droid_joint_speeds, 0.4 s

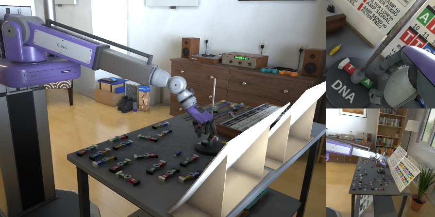R joints -25 75 198 -11 -37 27, 751 330 71, 0 10 -99, 99 12 2, 29, tips 15 26 122, 24 71 122, 6 70 123, -8 29 74, -18 31 66. Torso joints 707. Base. Camera 1295 -597 525, -60 74 -31, 77 64 3

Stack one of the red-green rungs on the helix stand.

[0.31, 0.01, -0.035, 1.41, -0.28, -2.31, 0.69, 0.000, 0.000, 0.000, 0.001, -0.004, 0.000, 0.000, 0.000, 0.000, -0.002, 0.004, 0.009, -0.001, 0.001, 0.002, 0.000, 0.000, 0.000, 0.000]
